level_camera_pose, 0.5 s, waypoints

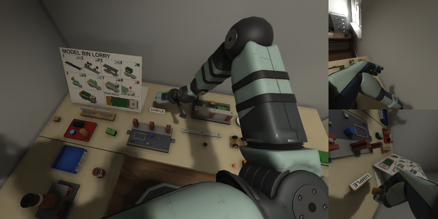R -7 616 439, 2 88 48, -100 -1 6, 7, tips 13 25 104, 13 50 105, 6 38 53, -9 35 47. L -525 321 81, -73 51 46, 39 -24 89, 81, tips 13 10 103, 18 -89 104, 3 -89 105, -11 -90 102. Base. Head -18 57. Camera 1563, 0 84 54, 100 0 0
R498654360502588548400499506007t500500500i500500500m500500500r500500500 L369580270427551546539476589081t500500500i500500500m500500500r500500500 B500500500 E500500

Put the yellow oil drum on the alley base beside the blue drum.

R494657320497588547400499495000t501509497i501491497r500500501 L369580270427551546539475589081
